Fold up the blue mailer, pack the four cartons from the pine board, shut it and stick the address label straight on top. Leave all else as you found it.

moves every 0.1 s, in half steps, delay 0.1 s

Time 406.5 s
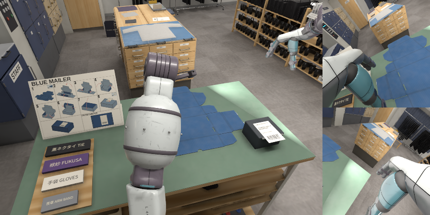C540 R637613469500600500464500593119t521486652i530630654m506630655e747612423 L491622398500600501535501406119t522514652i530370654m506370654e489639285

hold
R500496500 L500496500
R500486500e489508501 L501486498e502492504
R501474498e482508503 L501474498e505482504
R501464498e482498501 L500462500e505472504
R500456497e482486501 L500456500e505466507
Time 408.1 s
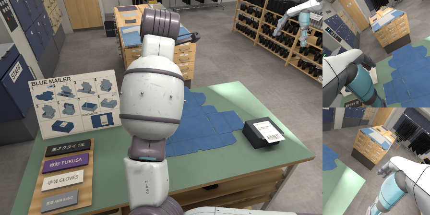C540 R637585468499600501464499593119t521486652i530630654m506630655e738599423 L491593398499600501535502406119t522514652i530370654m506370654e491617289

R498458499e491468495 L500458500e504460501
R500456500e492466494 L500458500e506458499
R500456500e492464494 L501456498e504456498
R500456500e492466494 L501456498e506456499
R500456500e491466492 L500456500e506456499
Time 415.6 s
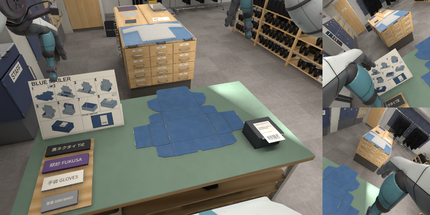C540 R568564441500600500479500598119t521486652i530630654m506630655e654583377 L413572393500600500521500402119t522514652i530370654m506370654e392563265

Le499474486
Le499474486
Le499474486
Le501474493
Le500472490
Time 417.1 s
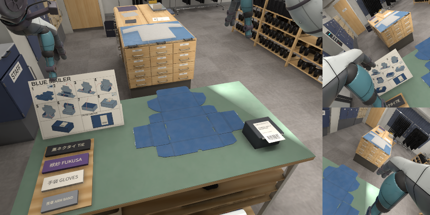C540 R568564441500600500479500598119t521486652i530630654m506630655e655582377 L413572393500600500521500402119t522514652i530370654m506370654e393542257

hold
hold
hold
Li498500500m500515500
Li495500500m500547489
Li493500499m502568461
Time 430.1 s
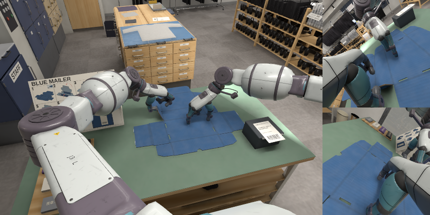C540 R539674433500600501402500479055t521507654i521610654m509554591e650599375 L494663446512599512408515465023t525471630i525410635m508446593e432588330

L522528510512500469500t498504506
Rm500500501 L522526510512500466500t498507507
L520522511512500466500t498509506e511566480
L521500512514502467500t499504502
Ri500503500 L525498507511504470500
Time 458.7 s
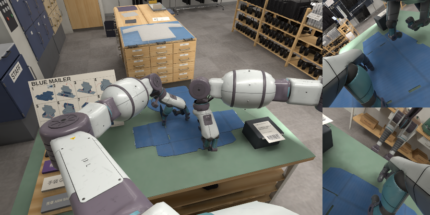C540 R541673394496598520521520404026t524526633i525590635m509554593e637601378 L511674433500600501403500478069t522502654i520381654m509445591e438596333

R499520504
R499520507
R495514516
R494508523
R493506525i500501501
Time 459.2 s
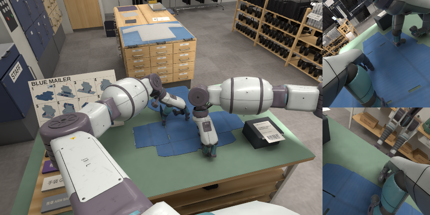C540 R540678394496598519521519404026t524526633i525590634m509554593e636604377 L511674433500600501403500478069t522502654i520381654m509445591e438596333

R495506522
R496506517i499501502
R497506516
hold
Ri500498501
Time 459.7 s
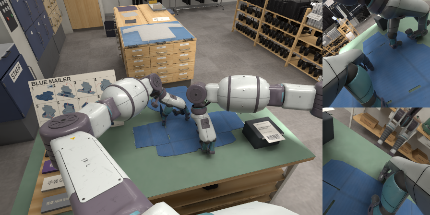C540 R539678397496598518521519404028t524526633i524593635m509554593e634604377 L511674433500600501403500478069t522502654i519381654m509445591e438596333

Ri500497500
Ri500496500
hold
R500504510i500495500e500492503
R501500511
R501498511i501494500
R500496510i501493499
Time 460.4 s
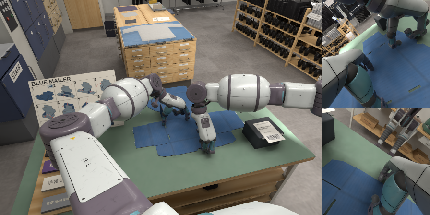C540 R539677398496598519521519404028t524526633i524594637m509554593e634603378 L511674433500600501403500478069t522502654i519381654m509445591e438596333

R500492510i501492498
R500488510
R500484513i502491497
R497480516i502490496
R498476519
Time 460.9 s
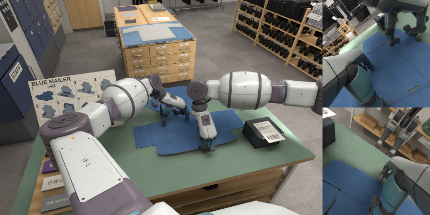C540 R540674398496598519521520404028t524526633i524593637m509554593e635602378 L511674433500600501403500477069t522502654i519381654m509445591e438596333

R495474522i501490496
R494476523498500499500i500498499
R494478521i499505502
R494478523i499506502
R494478526
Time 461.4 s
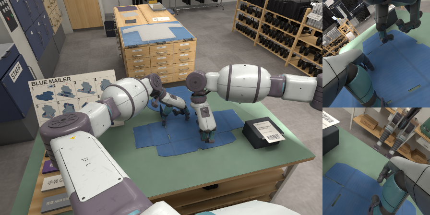C540 R539666403496598519521519404025t524526633i525587634m509554593e633598379 L511674433500600501403500478069t522502654i519381654m509445591e438595333

R493484531e488482508
R491490534e487482507
R490504535504498501500
R491514539513498503500
R495512537522498505500
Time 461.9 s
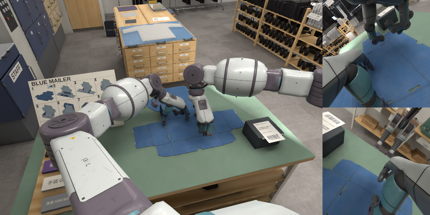C540 R537663410495598521522521405026t524526633i525590635m509554593e630595381 L511674433500600501403500477069t522502654i519381654m509445591e438596333

R501500537529500505500
R508494538531500507500
R517496539528500507500
R523506544521500506500
R525514549512500502500
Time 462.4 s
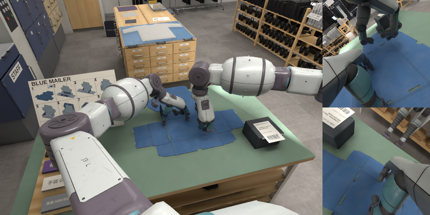C540 R539662420490589544520545413026t524526633i525590635m509554593e635592380 L511674433500600501403500477069t522502654i519381654m509445591e438596333

R525524549500500500500
R522530546491500498500e492502501
R516538541481500495500e471506505
R508540535475500493500e451512507
R501544527472500493500e439518505
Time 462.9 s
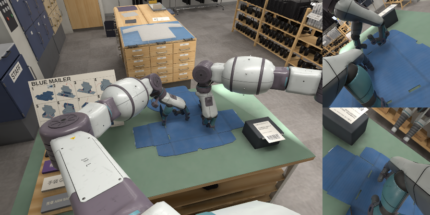C540 R545669431491592538521539410026t524526633i525590635m509554593e635593380 L511674433500600501403500477069t522502654i519381654m509445591e438596333

R497538523474500494500
R496530515
R497524507494500498500
R499516504
R499508504
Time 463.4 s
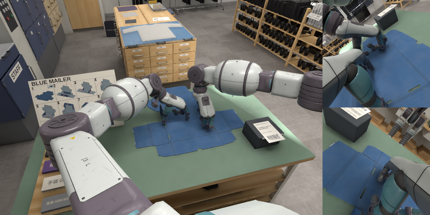C540 R545676434494597523522524405026t524526633i525590635m509554593e623597381 L511674433500600501403500478069t522502654i519381654m509445591e438596333

hold
hold
hold
R494466485
R489430463498500499500
R488424439496500499500e537470505
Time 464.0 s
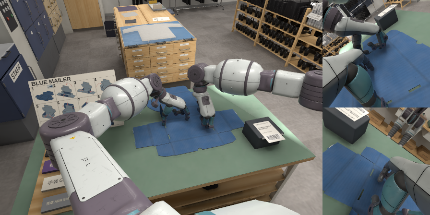C540 R544672431495597524522524405026t524526633i525590635m509554593e624597381 L511674434500600501403500478069t522502654i519381654m509445591e438596333

R487446420e538482500
R489472409496500499500e538498495
R490494402494500498500e533510491
R491518400493500499500e526522490
R491536406493500499500e520530488
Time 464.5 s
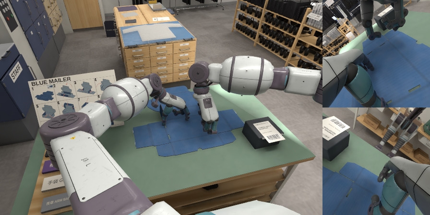C540 R542662408496597522522522405026t524526633i525590635m509554593e634593380 L511674433500600501403500477069t522502654i519381654m509445591e438596333

R494562428e510540488
R494582454e500544487
R495568481
R497538497497500500500
R499520504497500500500
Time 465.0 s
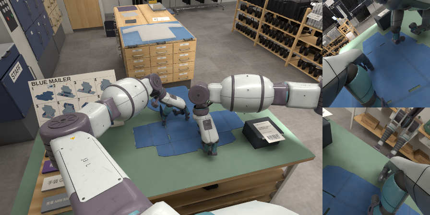C540 R541676394496598520522520405026t524526633i525590635m509554593e637602377 L511674433500600501403500478069t522502654i519381654m509445591e438596333

R499520504
R496514515
R493508525
R493506525
R495506522
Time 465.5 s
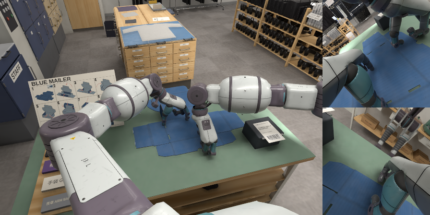C540 R540678396496598518522519404026t524526633i525590634m509554593e635604377 L511674433500600501403500477069t522502654i519381654m509445591e438596333

R496506517
R497506516i500500501
Ri500498501
hold
Ri501495500
hold
Ri501494500
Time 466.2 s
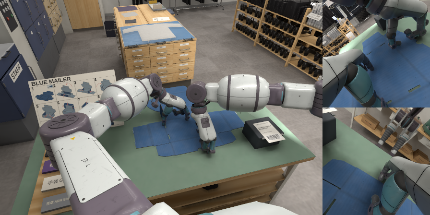C540 R540678398496598518522519404028t524526633i525594635m509554593e634603378 L511674433500600501403500477069t522502654i519381654m509445591e438596333

R499506514i501493500
R499500517i500493500
R499498517i501492499
R499498514i501490498
R499494514i501488497
R497488513i501487496
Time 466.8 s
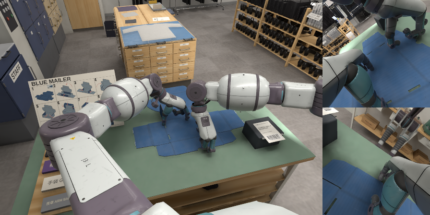C540 R540677399496598518522519404029t524526633i524596637m509554593e634603378 L511674433500600501403500477069t522502654i519381654m509445591e438596333

R497484513i502486496
R497480513i502485495
R496476517e499480507
R494474521i502486495e497478507
R493472525i502486495
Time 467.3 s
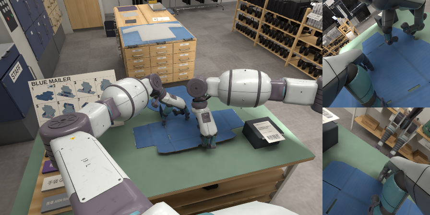C540 R540671400496598519522519404028t524526633i524593636m509554593e634600379 L511674433500600501403500477069t522502654i518381654m509445591e438596333

R492476529
R492478532
R492482535
R491486539
R491492536i499505502
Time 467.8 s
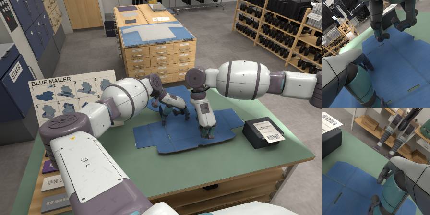C540 R538664406496598519522519404021t524526633i526580632m509554593e632596380 L511674433500600501403500477069t522502654i519381654m509445591e438596333

R490502535506500502500i498510503
R491514536513498503500
R495510537522498505500i499505502e509486502
R499498536529500505500
R508492538531500507500
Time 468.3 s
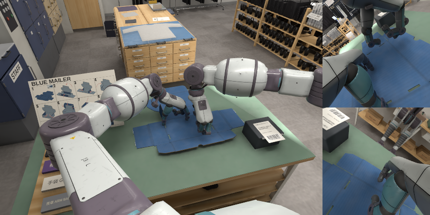C540 R537664415493595530522530407026t524526633i525590635m509554593e630594381 L511674434500600501403500477069t522502654i519381654m509445591e438596333

R517498539528500507500
R522506546521500506500
R525514549510500503500
R525524549500500500500
R523530544491500498500
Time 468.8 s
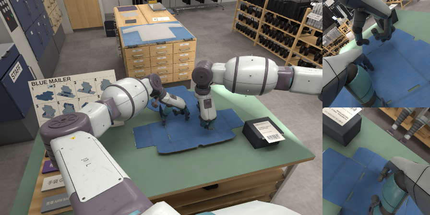C540 R542664426489588546520547414026t524526633i525590635m509554593e638592380 L511674433500600501403500477069t522502654i519381654m509445591e438596333

R516538541481500495500
R508542538475500493500
R500540528472500493500
R496536520475500493500
R494530513485500496500
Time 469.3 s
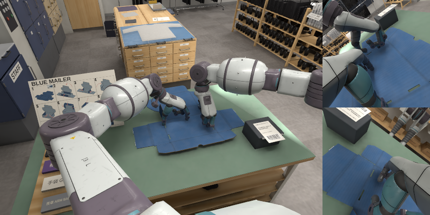C540 R545673434493596528522529407026t524526633i525590635m509554593e629596381 L511674433500600501403500477069t522502654i519381654m509445591e438595333

R495526509e480504502
hold
hold
hold
R499506504
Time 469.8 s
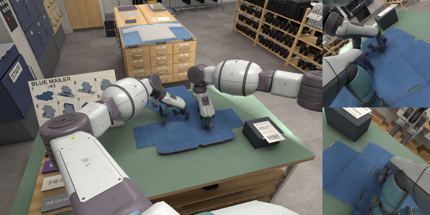C540 R545677434494597524522525406026t524526633i525590635m509554593e623597381 L511674433500600501403500477069t522502654i519381654m509445591e438596333

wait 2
R495468483
R493432461502500501500i500501500
R493424435e553470502
R495446417502498501500e551480497
R494472405e549494493
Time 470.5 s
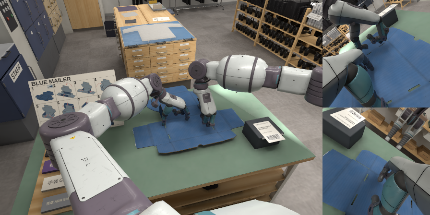C540 R544666427494596526522527406027t524526633i525591635m509554593e630593381 L511674434500600501403500477069t522502654i519381654m509445591e438596333

R494490400500498500500
R495510398500498500500
R494526405
R497558428500500500500
R497580459e504536488
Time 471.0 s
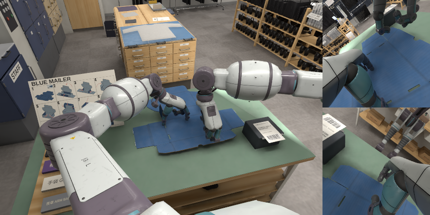C540 R543663400493596529523530407027t524526633i525591635m509554593e641595379 L511674433500600501403500477069t522502654i519381654m509445591e438596333

R496566489i500499500
R496534512
R495516519
R494514521
R493510525
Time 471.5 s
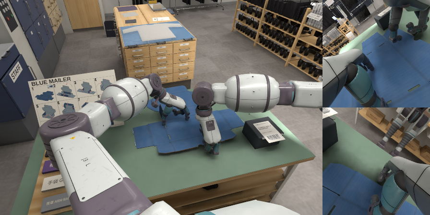C540 R542676397493596529523530407026t524526633i525590635m509554593e640601377 L511674433500600501403500477069t522502654i519381654m509445591e438596333

R490504528
R491500527
R494496523
R495488522
R495480522i500499499
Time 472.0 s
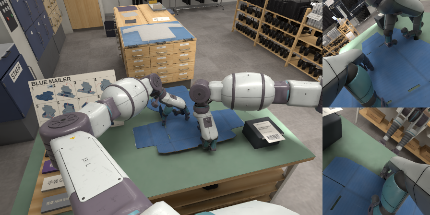C540 R541676402493596528523529407027t524526633i524591636m509554593e637601378 L511674433500600501403500477069t522502654i519381654m509445591e438596333

R493480525497500500500
R491482527496500499500i501496499
R490484528496500499500i501495498
R489484530497500497500i501494498m500499499
R488484531497500497500i501493498e477482510
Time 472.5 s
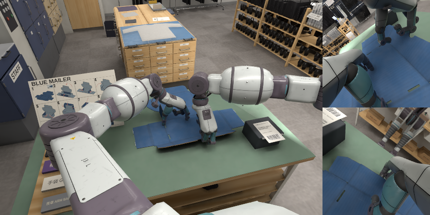C540 R540670406493596526524527407029t524526633i524595636m508555593e635598379 L511674433500600501403500477069t521502654i519381653m509445591e438596333

R486486533497502497500i501492497
R485488534497502497500i501491497
R487492536500500500500i501490497m500501501
R491492536513500503500
R498492537526500506500i501493498
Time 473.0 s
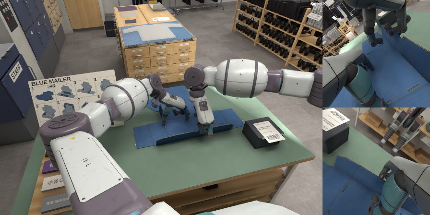C540 R537665412493597524524524406027t524526633i525591635m509553592e630595381 L511674433500600501403500477069t522502654i519381654m509445591e438596333

R506492541531500507500m500501501
R515496545528500507500
R522506549522500505500i500496499e531488497
R527516553513500503500i500497500e523492498
R525524551500500500500i500499501
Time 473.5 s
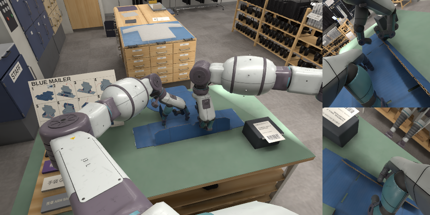C540 R540663423488589545522546414025t524526633i525587633m509555593e637592380 L511674433500600501403500477069t522502654i519381653m509445591e438596333

R523534547490500497500
R516540544481500495500i499501501
R509546540477500494500i499502502
R504552537475500493500i499503503
R500556531475500493500i499504505
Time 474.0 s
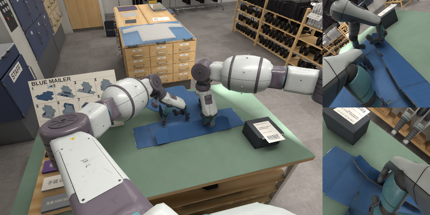C540 R544668432491593535523536410024t524526633i526586631m509555593e631593381 L511674433499600501403500477069t520502654i519380653m509445591e438596333

R501556527485500496500i498505507
R503558525i498505509
R504556524i497506511
Ri497507512
Ri497508513
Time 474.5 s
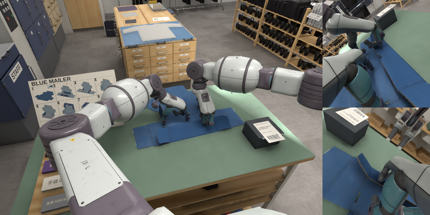C540 R544671433495597522523523405025t524526633i526586627m509555593e621595381 L511674432499600502403500478069t518501653i519380653m509445591e438596333

R505552525503498503500i496510514
Ri496510515
R504554524
R504556524
R504552524506498505500i497509512
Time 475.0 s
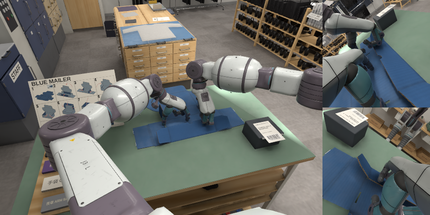C540 R544670433496598522524522405025t524526633i526586629m509555593e621595382 L511674432499600502402500478069t518501653i519379653m509445591e438596333

R506528518515496507500e541498497
R509502508525494510500i497510512e572486497
R513486487528494510500i497510510e587484494
R516482464524496509500i498509506e586488490
R515484450511498506500
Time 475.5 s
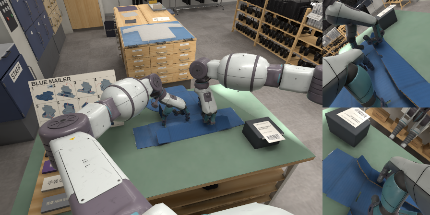C540 R546666432492594534525534409028t524526633i524592640m509555593e632592382 L511674433500600501402500478069t521502654i521380654m509445591e438596333

R515486450497500503500t499496504i498507502
R513494459492502501500t495492510i497510507
R513492472493506502500t496490515i497512511
R508488478489516507500t499491514i500502510
R505484478484526510500t504490510i501502506
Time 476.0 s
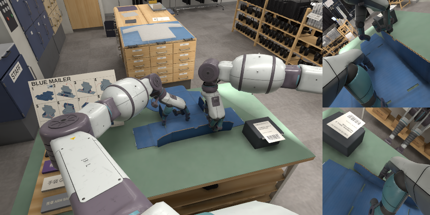C540 R550662420490593536522537410043t521518643i521608649m509555593e644591379 L511674433500600501402500478069t521503653i521381654m509445591e438596333

R502482478480530512500t504489505i501503502
R501482480479532514500t503489502i500508501e529506490
R501482483479532514500t501489500i500509500
R503482484480532512500t497493500i500506500
R503482484480532512500
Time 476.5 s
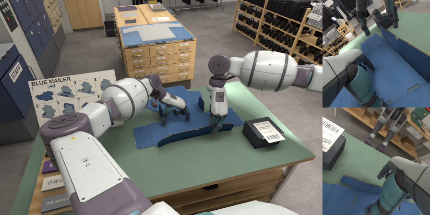C540 R551655413488596524494524403063t525502653i521616655m509555593e652593376 L511674433500600501402500478069t521503653i521381654m509445591e438596333

R504484485481532513500
R504484488481532513500
R506486489480530515500
R508486491480530515500e542510477
R509488492480532512500e546508475
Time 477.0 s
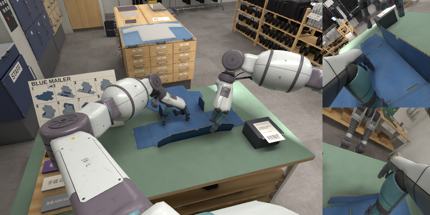C540 R552649408482598512464505407068t522498653i521618655m509555593e661596371 L511674433500600501402500478069t521503653i521381654m509445591e438596333

R510490490480532512500e545510472
R512494492481532513500
R514496496481532513500
R515500497480530515500
R516504500480530515500
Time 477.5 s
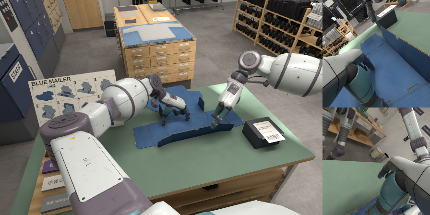C540 R555646404473596503439485422068t522498653i521618655m509555593e673599364 L511674433500600501402500478069t521502653i521381654m509445591e438596333

R516510503481532513500
R513516506481532513500
R512520510481532513500e539516465
R510526513481532513500e535516466
R507528516481532513500e529520467
